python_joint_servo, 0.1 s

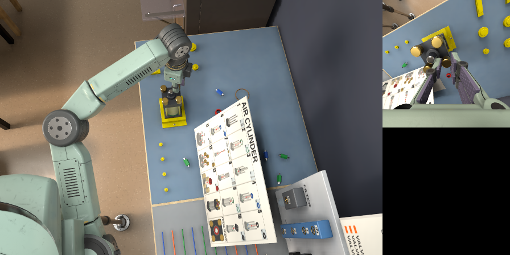R joints -101 110 83 75 72 102 -134, 506 504 1002, 0 0 -100, 39 92 0, 20. Torso joints 616. Base. Camera 466 32 1938, 7 32 -95, 99 -14 2
arm.servo_j([-1.759, 1.920, 1.441, 1.303, 1.259, 1.781, -2.335])
arm.gripper.move(0.020)
torso.move(0.616)
base.move(0.000, 0.000, 0.000)

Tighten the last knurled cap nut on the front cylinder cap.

arm.servo_j([-1.753, 1.891, 1.404, 1.298, 1.294, 1.812, -1.810])
arm.gripper.move(0.013)
